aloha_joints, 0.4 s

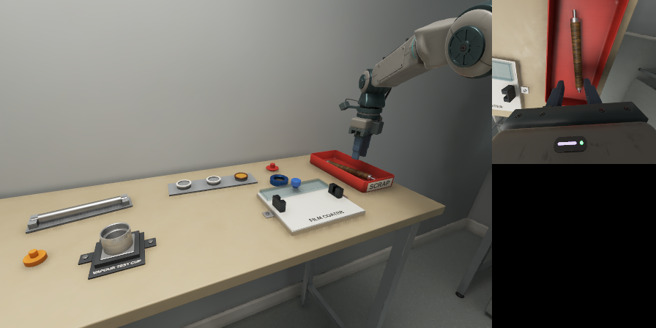R joints 19 45 -29 69 21 71 -44, 570 -356 86, 0 0 -100, -7 -100 0, 38. Torso joints 492. Base. Camera 295 404 339, 68 -63 -38, -67 -74 2
[0.332, 0.781, -0.505, 1.210, 0.367, 1.238, -0.764, 0.35, 0.492, 0.000, 0.000, 0.000]

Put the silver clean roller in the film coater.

[0.309, 0.680, -0.493, 1.342, 0.322, 1.203, -0.875, 0.35, 0.492, 0.000, 0.000, 0.000]
